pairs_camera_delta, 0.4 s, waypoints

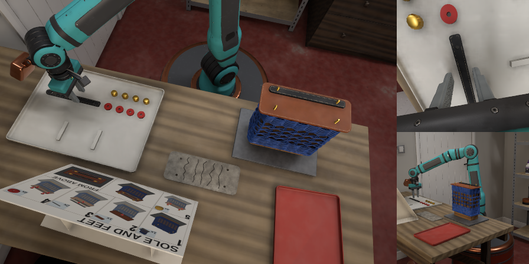R -408 -129 890, -5 40 91, -25 88 -40, 34. Base. Camera 826, 5 -40 -91

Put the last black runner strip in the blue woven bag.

position x=-1 y=+12 z=+26 | base forward=+0 left=+0 turn_left=+0.0
